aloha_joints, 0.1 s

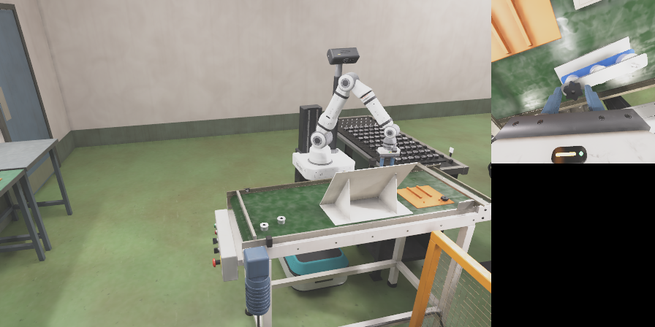R joints -40 16 122 0 42 -128, 382 271 101, 0 0 -100, -21 -98 0, 45. Torso joints 580. Base. Camera 1935 -857 932, -90 17 -41, 20 98 -3
[-0.700, 0.278, 2.133, -0.005, 0.732, -2.228, 0.41, 0.580, 0.000, 0.000, 0.000]

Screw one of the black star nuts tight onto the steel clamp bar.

[-0.700, 0.279, 2.133, -0.005, 0.731, -2.324, 0.41, 0.580, 0.000, 0.000, 0.000]
